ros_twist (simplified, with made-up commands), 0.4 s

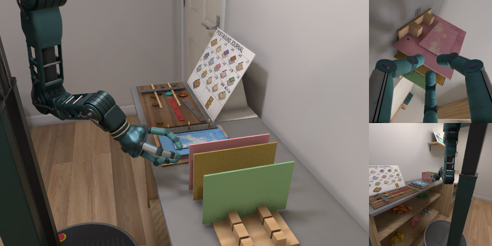R 371 -214 108, 88 -38 -30, 24 -19 95, 24, tips 0 -21 153, 18 10 152, -17 10 152. Base. Camera 212 -948 630, 21 84 -49, 97 -25 0

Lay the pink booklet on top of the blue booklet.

twist: {linear: {x: -0.036, y: -0.067, z: -0.002}, angular: {x: -0.80, y: -0.22, z: 0.65}}
gripper: {position: 0.025}
thumb: {thumb_x: 0.000, thumb_y: 0.000, thumb_z: 0.000}
index: {index_x: 0.000, index_y: 0.000, index_z: 0.000}
middle: {middle_x: 0.000, middle_y: 0.000, middle_z: 0.000}
cmd_vel: {linear: {x: 0.000, y: 0.000}, angular: {z: 0.000}}
